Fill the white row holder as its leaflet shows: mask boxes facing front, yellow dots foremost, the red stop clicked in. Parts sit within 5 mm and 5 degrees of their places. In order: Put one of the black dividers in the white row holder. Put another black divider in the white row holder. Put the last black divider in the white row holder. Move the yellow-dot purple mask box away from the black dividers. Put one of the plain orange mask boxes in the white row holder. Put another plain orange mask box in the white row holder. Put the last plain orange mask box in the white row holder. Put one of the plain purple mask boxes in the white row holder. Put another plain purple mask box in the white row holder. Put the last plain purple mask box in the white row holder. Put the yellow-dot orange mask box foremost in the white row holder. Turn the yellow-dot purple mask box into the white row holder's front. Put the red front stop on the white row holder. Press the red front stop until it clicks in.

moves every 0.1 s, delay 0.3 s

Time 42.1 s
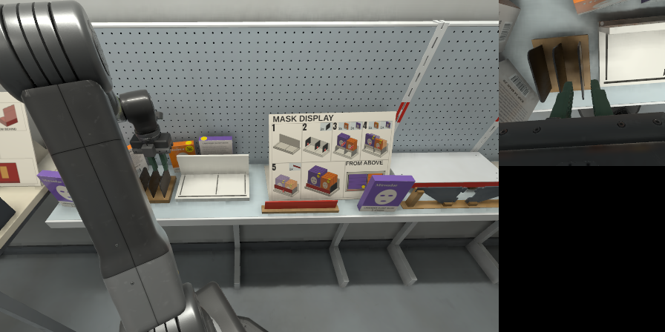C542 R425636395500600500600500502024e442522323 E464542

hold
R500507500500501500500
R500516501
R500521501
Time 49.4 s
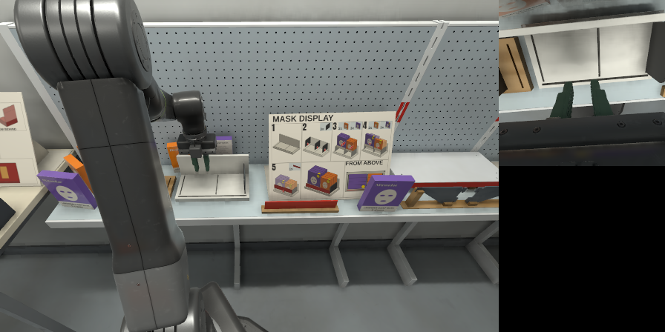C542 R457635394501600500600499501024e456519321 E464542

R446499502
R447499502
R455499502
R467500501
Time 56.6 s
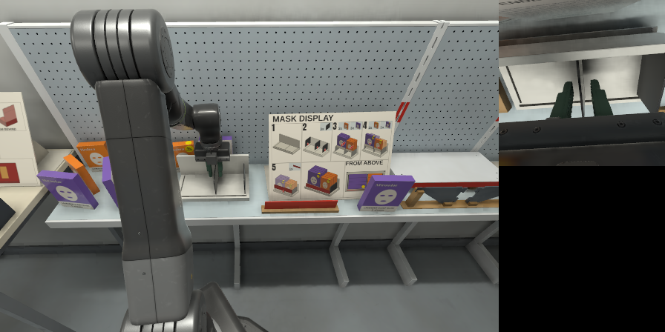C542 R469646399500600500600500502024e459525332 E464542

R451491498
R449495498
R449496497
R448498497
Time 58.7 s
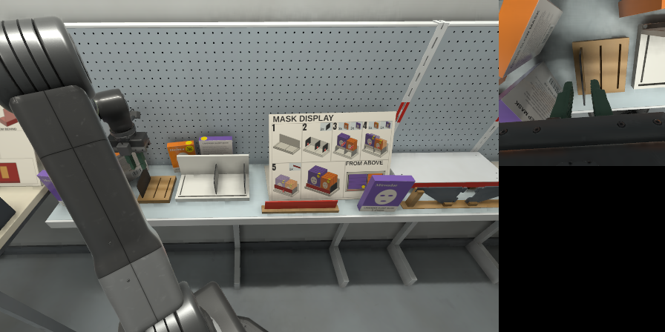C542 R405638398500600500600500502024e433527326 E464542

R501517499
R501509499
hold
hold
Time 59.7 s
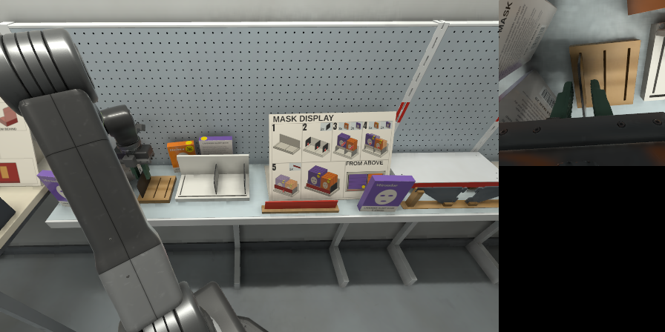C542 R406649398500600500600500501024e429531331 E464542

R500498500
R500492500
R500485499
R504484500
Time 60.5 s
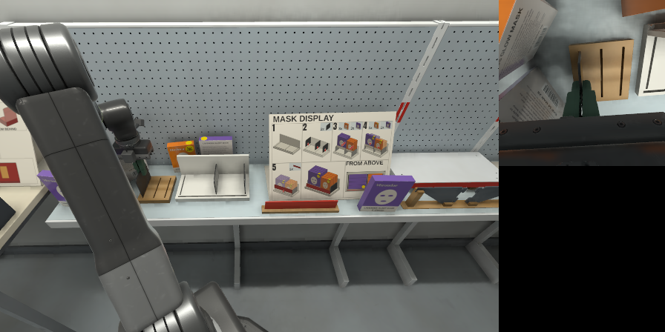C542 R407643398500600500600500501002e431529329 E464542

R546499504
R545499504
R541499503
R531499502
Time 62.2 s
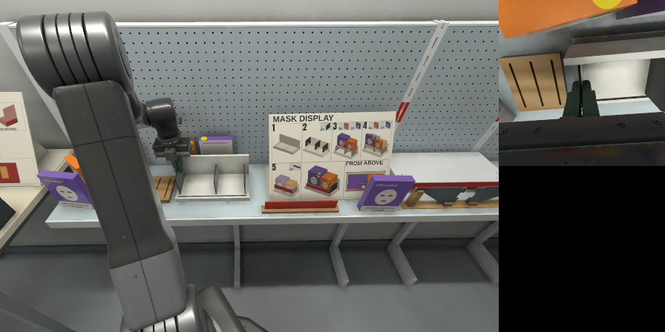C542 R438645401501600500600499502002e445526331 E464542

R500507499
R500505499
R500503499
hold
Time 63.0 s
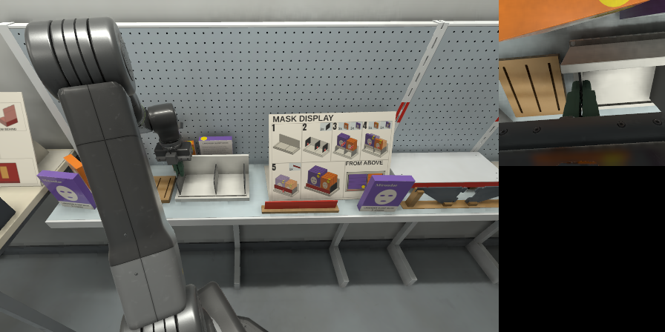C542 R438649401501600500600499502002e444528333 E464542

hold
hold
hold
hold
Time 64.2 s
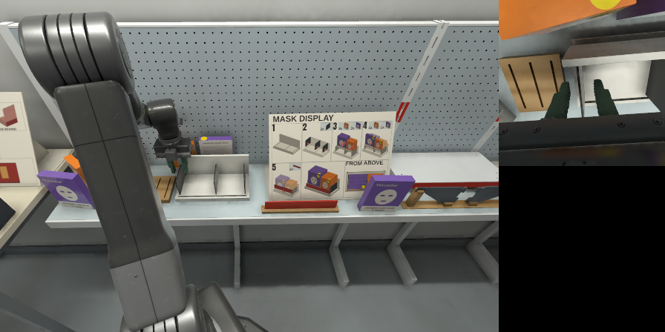C542 R438643401500600501600500501033e446525330 E464542

R514472511510521503500
R517479512509525504500
R519485513507527506500
R521489513506528507500
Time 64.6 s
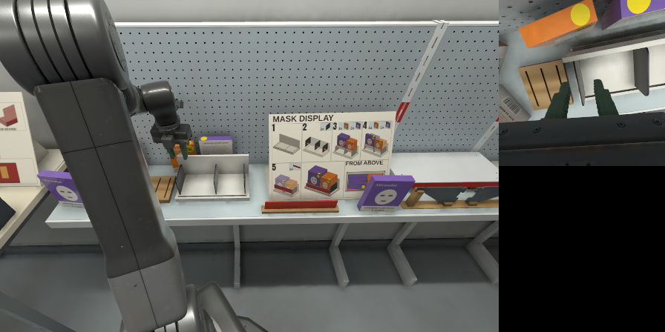C542 R440628404500599513599502487033e450519319 E464542

R522493514506530508500
R521495513505530508500
R521497513504530509500
R521499513504530510500
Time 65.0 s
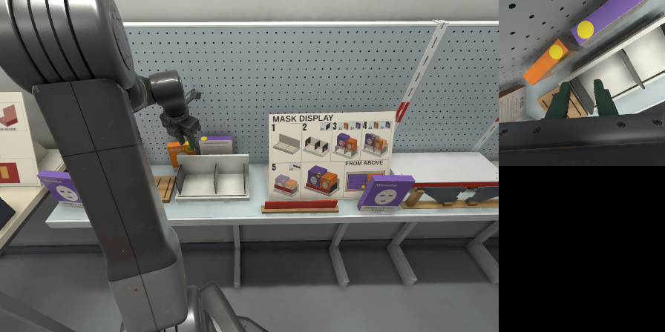C542 R449621410499597525586513450033e454517316 E464542

R522499514504530510500
R521499513504529510500
R520499512504527510500
R517498510503523508500
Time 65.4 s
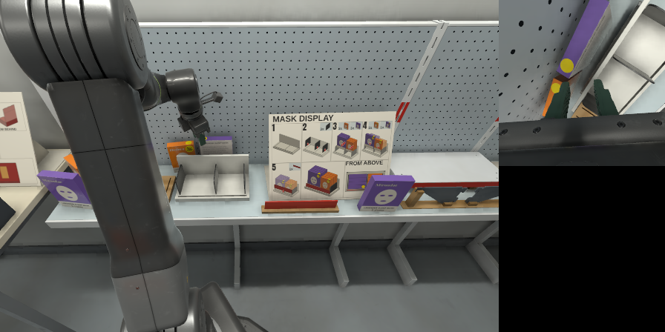C542 R458620416499595531553527419033e457518318 E464542

R513498507502517506500
R507499504502510504500
R503500501501505502500
hold
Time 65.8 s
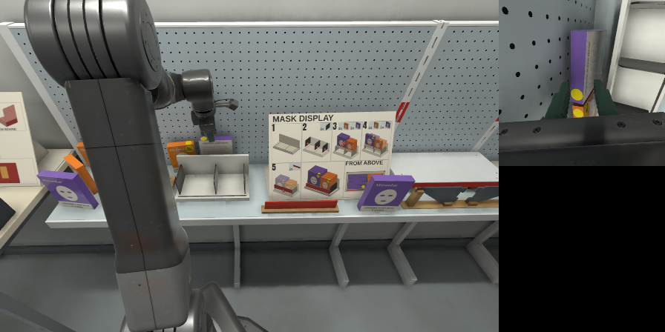C542 R467620421499593536512536407033e459519320 E464542

hold
hold
R499506498500499499500
R500513498
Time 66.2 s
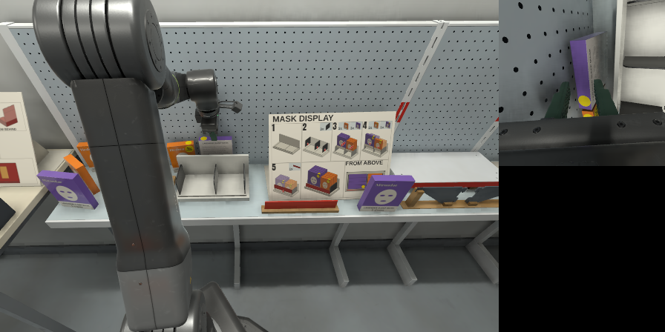C542 R469620423499593537501537407033e460519321 E464542

R500515499500499500500
R500513499
R500511499
R500508498501500500500
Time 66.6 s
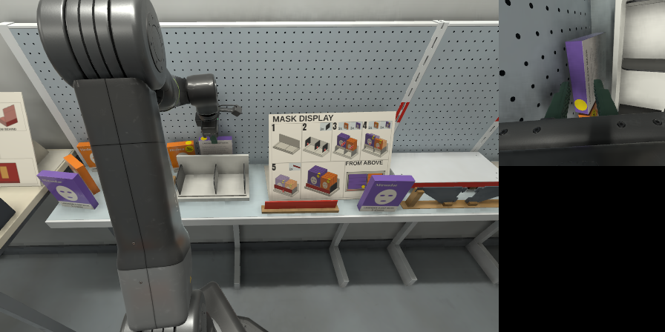C542 R468624423500593537503537407033e460520323 E464542

R500504495503500500500
R500503492505500500500
R500503490506500500500
R500503489507500500500
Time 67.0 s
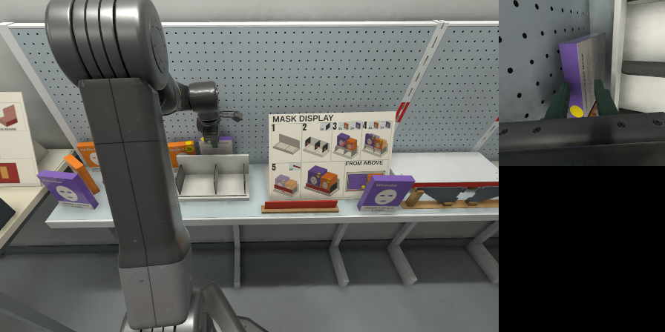C542 R469628423499592539503539408033e460521325 E464542

R500504489507500500500
R500504490506500500500
R500504490506500500500
R500503491505500500500
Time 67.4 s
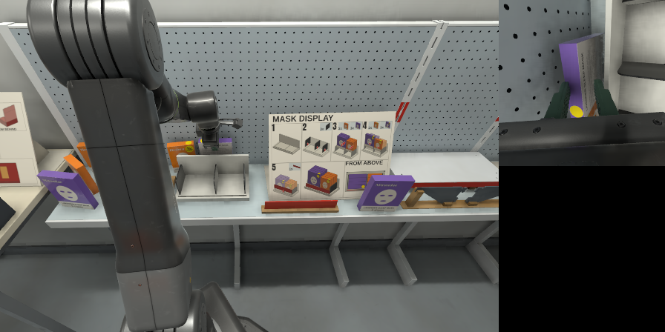C542 R469628419499587549503549413033e460518320 E464542

R500500492503500500500
R500496495
R500495497
R500497498499500500500
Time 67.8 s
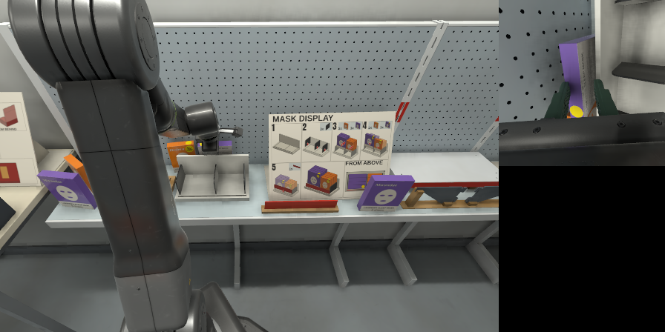C542 R469628416499582557503557418033e460517316 E464542

R500501500495500500500
R499503502491500500500
R499505503486500500500
R500505502483500499500
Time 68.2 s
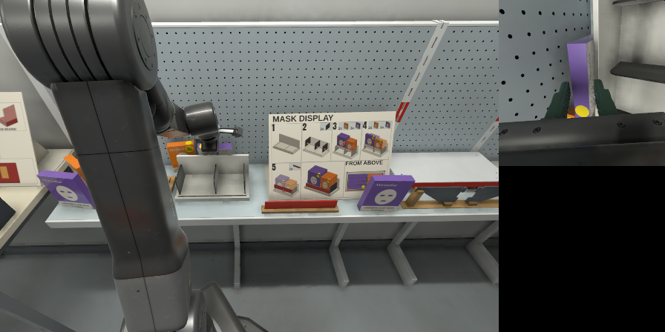C542 R469627414499583556503556417033e460516314 E464542

R500505502483500499500
R500504503485500499500
R500502502490500500500
hold
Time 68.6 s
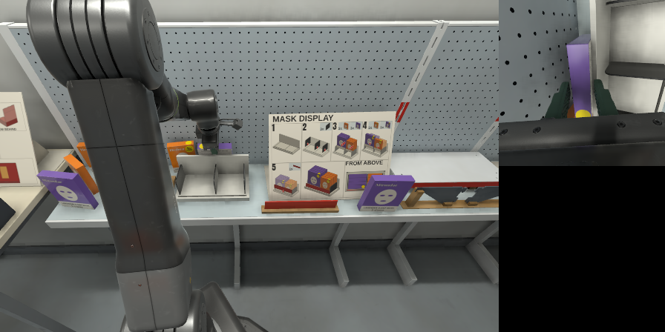C542 R469630416499593537503537407033e460518320 E464542

hold
hold
R499499499501500500467
hold
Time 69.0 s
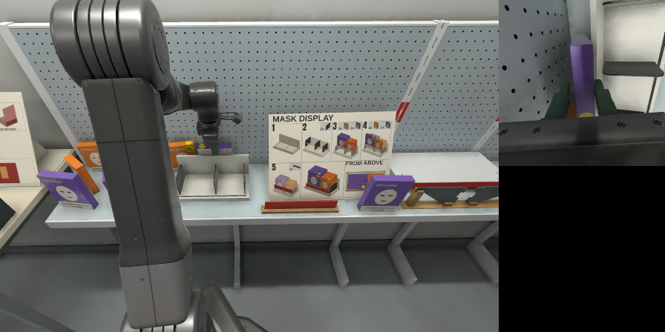C542 R469631417499597525503525403033e460521326 E464542

hold
hold
hold
hold
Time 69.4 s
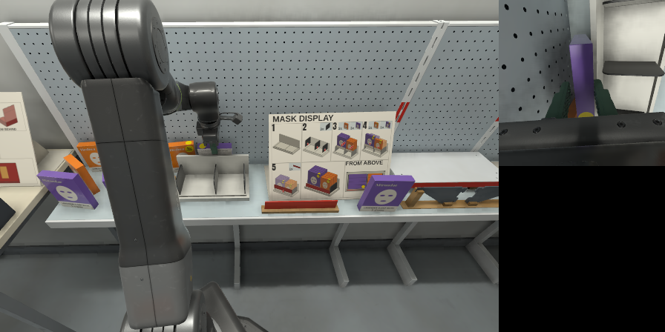C542 R469631417499597526503526404025e460521326 E464542

R500498498
R500489498
R500477497
R500464497
R500454498
R499448498
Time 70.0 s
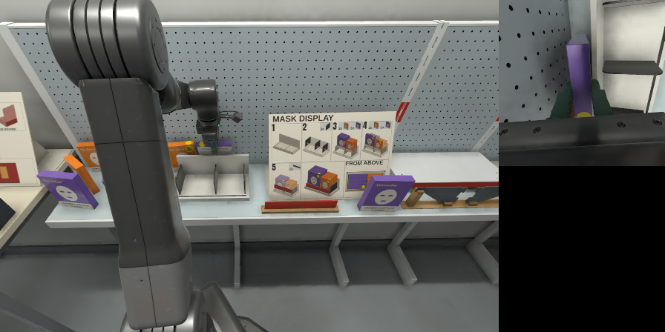C542 R469628416499597526503526403024e460521325 E464542

R498450494499500500500
R493464480496500499500
R488480465494500499500
R485491457493501500500
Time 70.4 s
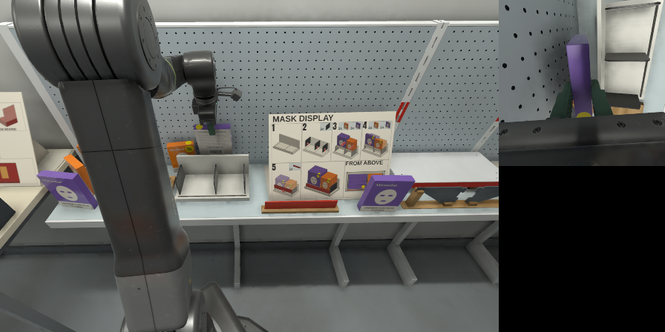C542 R468608416499597526503526403024e461517316 E464542

R484497454492501500500
R483500453491501500500
R483501453491500500500
R483503453491500500500
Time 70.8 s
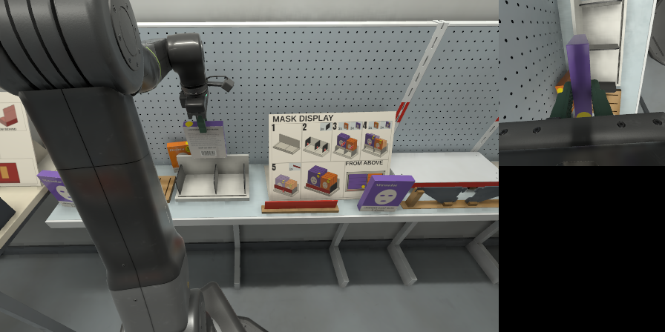C542 R463600401500599517502517401024e460513305 E464542

R485509457492501500500
R490526471494501500500
R495542487
R499549496
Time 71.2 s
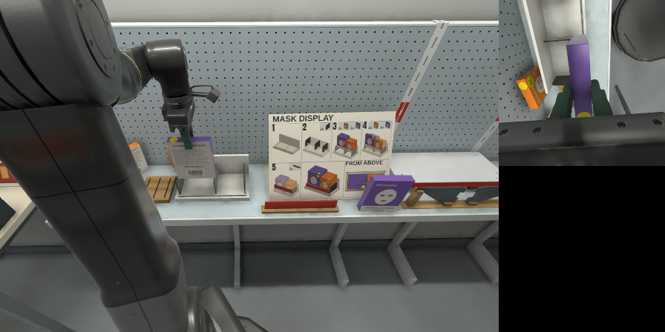C542 R456602382501600504502504400024e460510294 E464542

R500545499
R500535499
R500524499
R500514499
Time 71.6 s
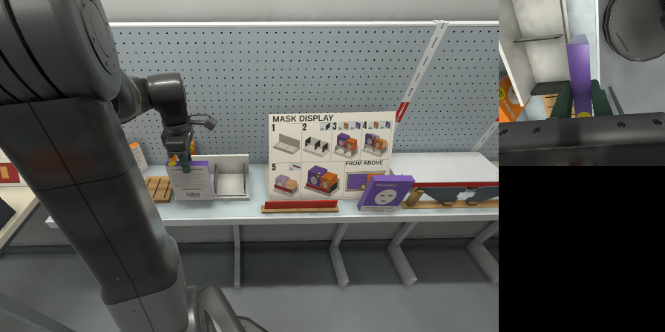C542 R454619376500600500501500400024e459511297 E464542

R500508499
R500505499
R500503499
hold
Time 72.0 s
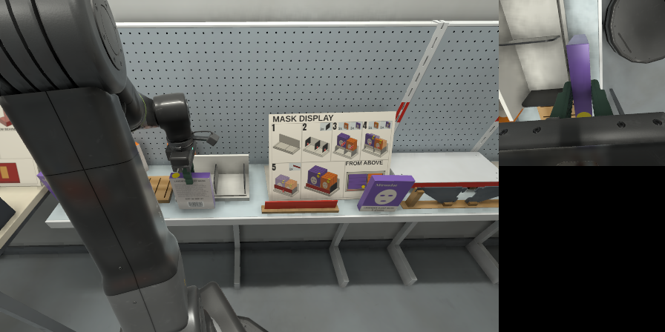C542 R454629376500600500501500400024e457513303 E464542

R500501499
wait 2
R500502499500500500540
R500502499500500500540
R499501499500500499540
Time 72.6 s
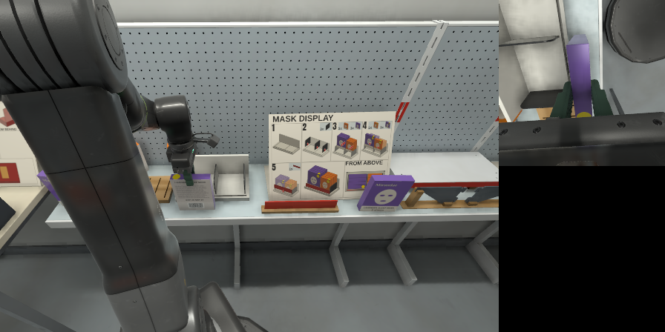C542 R454630376500600500501500400024e457513304 E464542

R499501499500500499540
R500500499500500500540
R500500499500500500540
R500500500500500500540
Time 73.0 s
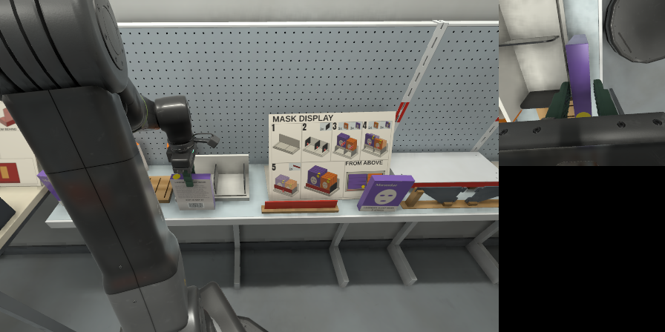C542 R454631376500600500502500400043e457513305 E464542

R500499500500500500540
R500499499500500500540
hold
hold
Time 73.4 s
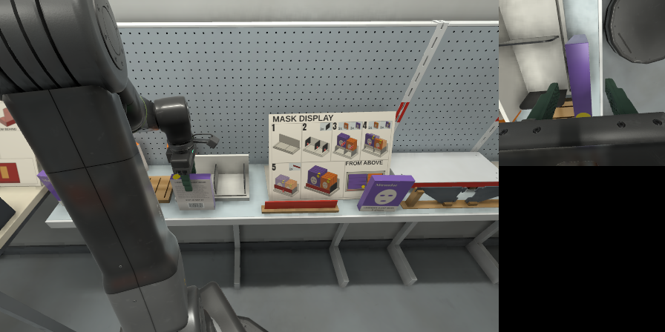C542 R454631376500600500502500400070e456513305 E464542

hold
hold
hold
R500494500
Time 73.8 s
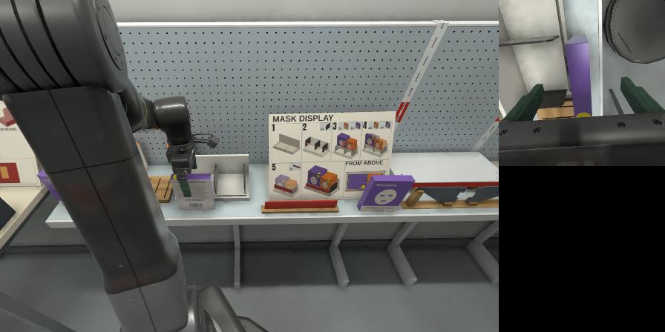C542 R454631376500600500502500400110e457513305 E464542

R500484499
R498479500502499500500
R494480503506497501500
R485483509509493501500
R474487514510488500500
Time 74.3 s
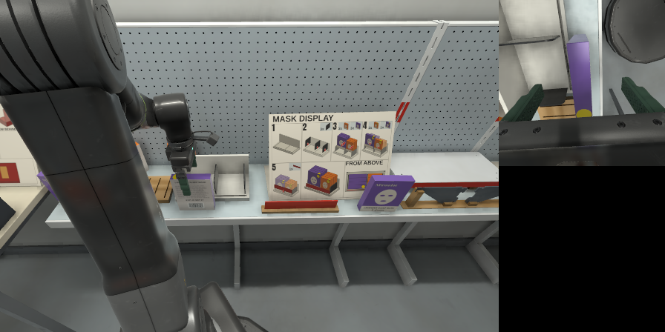C542 R454628376500600500502500400110e457512303 E464542

R465492517508484499500
R461496518506482498500
R460498518505481498500
R460498518504481498500
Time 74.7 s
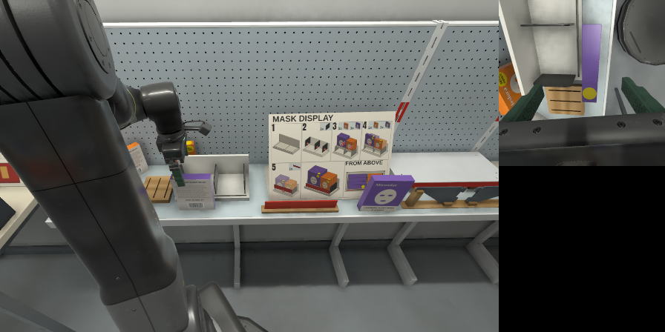C542 R448620380499599511512511401110e457511297 E464542

R460498518504481497500
R459499518503481497500
R459500518502481497500
R460500518502482496500
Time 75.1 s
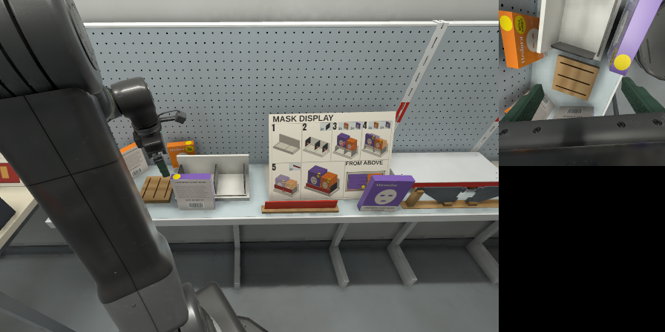C542 R431619388498598518539518410110e452513301 E464542

R460499518503482496500
R460499518503481497500
R460499518503481496500
R460500517503481496500
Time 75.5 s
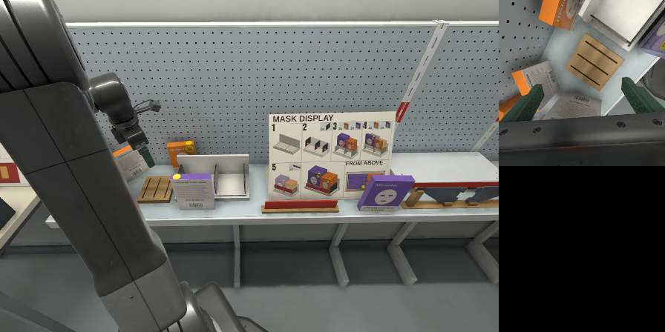C542 R413619396499598521564517425110e443516309 E464542

R460500517502481496500
R460499518502481496500
R460499518503482496500
R460499517503482496500
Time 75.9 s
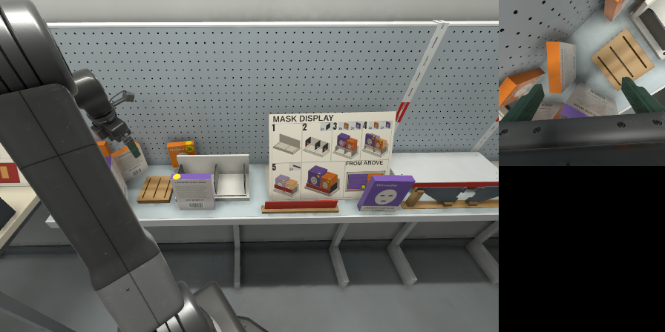C542 R395619405498597525584515447110e433522316 E464542

R460500517503481495500
R460501518503481495500
R461502518502482495500
R463503517502483496500
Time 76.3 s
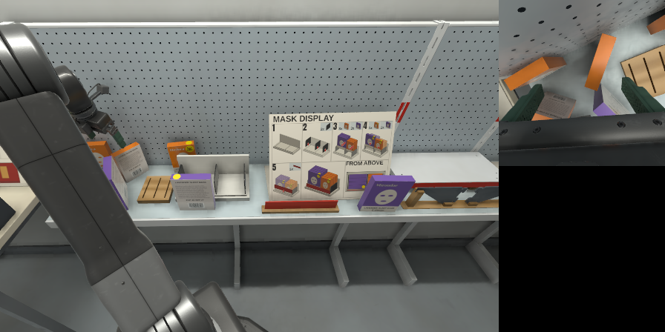C542 R378619413498596527596510473110e423529323 E464542

R469505514502486496500
R478507509502490497500
R488506505501494499500
hold
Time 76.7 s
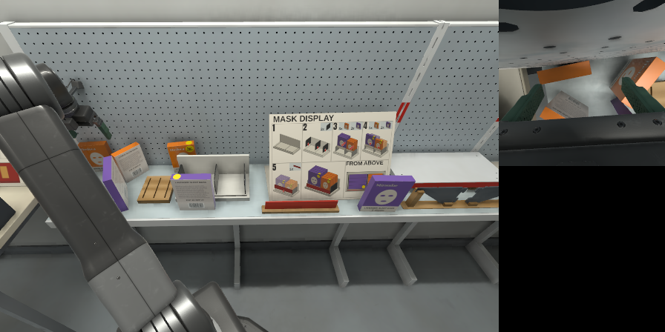C542 R361620421498596529600502501110e412540330 E464542

hold
hold
hold
hold
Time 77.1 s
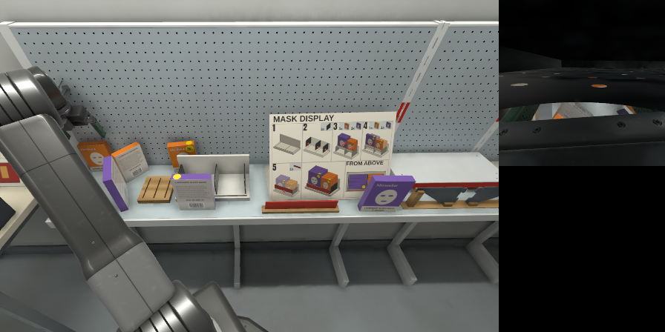C542 R354623424497595530599499511110e408545332 E464542

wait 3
R502509500
R502519500501501500500
R502523500
R501521499
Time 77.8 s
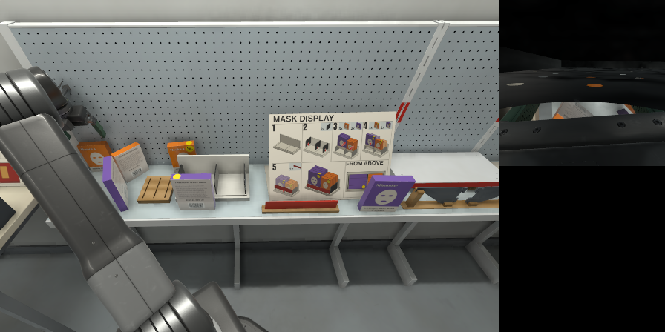C542 R354623424497595531599500511110e408545332 E464542

R501519499
R500517500
R501510499
R501503499
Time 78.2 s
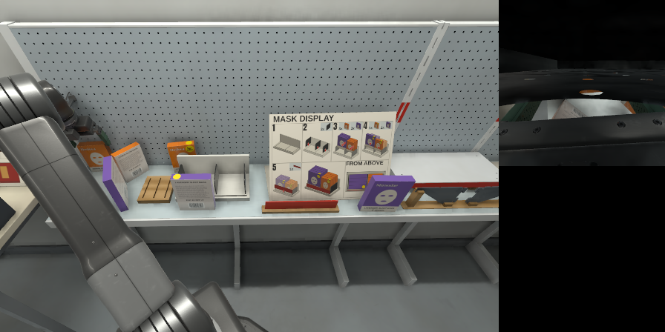C542 R355633424497595531600499510110e406547333 E464542

hold
hold
R501499500500500500460
R501499500500500500460
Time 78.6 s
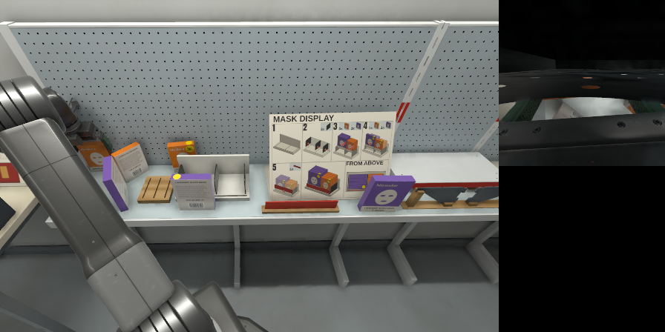C542 R355637424497595531600499510110e405548334 E464542

R501499500500500500460
hold
R501499499500500500460
R501499499500500500490
R501497499500500500490
R501488498500500500490
R500476497500500500490
